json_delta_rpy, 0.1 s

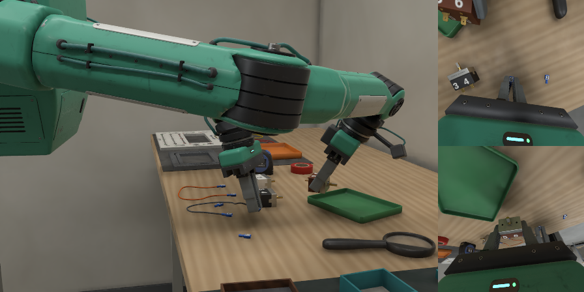R 633 -30 889, -44 26 -86, -49 -87 -1, 45. L 493 -53 852, 23 -13 -96, -50 -87 0, 9. Camera 348 -927 1150, 8 98 -20, 100 -9 -1

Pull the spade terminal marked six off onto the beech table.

{"right": {"position": {"x": 17.1, "y": 4.4, "z": -0.6}, "rotation": {"roll": 0.1, "pitch": -0.4, "yaw": -0.4}, "grip": 0.31}, "left": {"position": {"x": 1.1, "y": 0.2, "z": -4.9}, "rotation": {"roll": 0.5, "pitch": 0.2, "yaw": -0.2}, "grip": 0.00}}
